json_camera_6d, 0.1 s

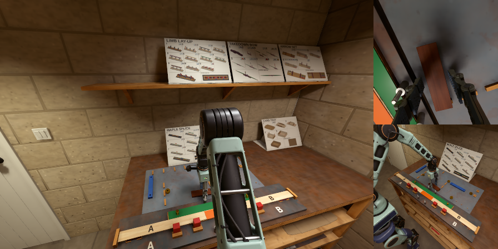R 99 396 745, 6 91 40, -12 -39 91, 54. Base. Camera 691, 0 -92 -39
{"arm": {"position": [0.099, 0.396, 0.745], "rotation": [-0.991, 0.100, -0.090, -0.123, -0.395, 0.911], "gripper": 0.054}, "base": [0.000, 0.000, 0.000]}

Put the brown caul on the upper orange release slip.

{"arm": {"position": [0.099, 0.395, 0.745], "rotation": [-0.991, 0.100, -0.090, -0.123, -0.395, 0.910], "gripper": 0.026}, "base": [0.000, 0.000, 0.000]}
